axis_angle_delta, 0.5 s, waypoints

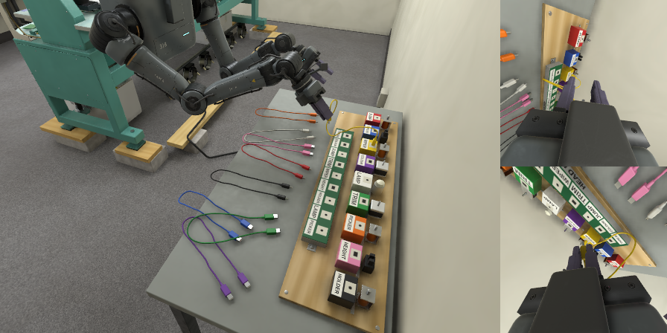R 734 -14 171, 71 6 -70, -63 50 -59, 12. L 655 198 199, 89 0 -45, 44 22 87, 33. Base. Camera 929 -867 734, -36 62 -69, 87 50 0

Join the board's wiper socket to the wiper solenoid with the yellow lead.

right position: 6.6 -8.8 -3.0; rotation: 0.74 0.08 -0.67 44.2; gripper: 0.0
left position: 0.0 0.0 0.0; rotation: 0.89 0.00 -0.46 37.2
base: 0.0 0.0 0.0
